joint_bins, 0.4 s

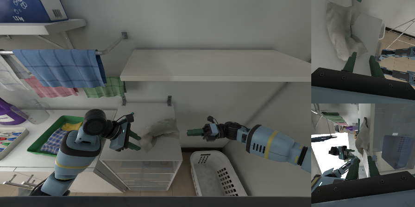R joints 69 57 -82 88 -13 54 -38, 447 -179 910, 3 99 -16, 22 -16 -96, 26. L joints 39 21 -24 126 61 -103 149, 375 82 945, 4 -58 -81, -100 -6 0, 37. Torso joints 472. Base. Head 0 43. Camera 152 0 1397, 73 0 -68, 0 -100 0

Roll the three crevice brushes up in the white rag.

137 135 128 146 102 113 116 67 129 126 124 127 126 128 128 85 128 128 128 128 128 128
